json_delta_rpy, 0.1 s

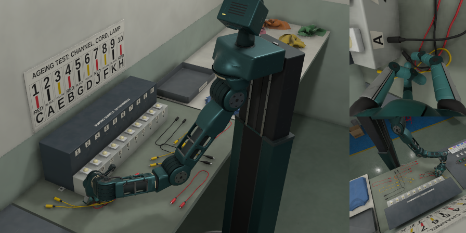R 528 -218 806, -3 -48 -88, 6 87 -48, 27, tips 0 30 106, 15 9 152, -15 9 152. Base. Camera 974 1042 2009, -46 -71 -53, -85 53 3

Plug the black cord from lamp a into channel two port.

{"arm": {"grip": 0.12, "index": {"index_x": -8.7, "index_y": -4.4, "index_z": -1.4}, "middle": {"middle_x": 9.3, "middle_y": -5.1, "middle_z": -1.1}}}
